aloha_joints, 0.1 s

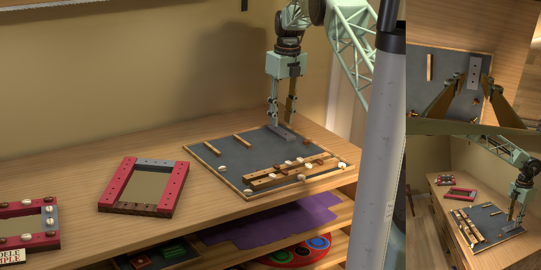R joints 23 71 46 1 64 -24, 1012 -414 853, 0 2 -100, 1 -100 -2, 49. Torso joints 159. Camera -496 745 1681, 79 -44 -43, -48 -88 1
[0.403, 1.232, 0.801, 0.016, 1.118, -0.425, 0.28, 0.159]

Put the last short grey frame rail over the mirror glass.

[0.399, 1.227, 0.821, 0.000, 1.093, -0.408, 0.28, 0.159]
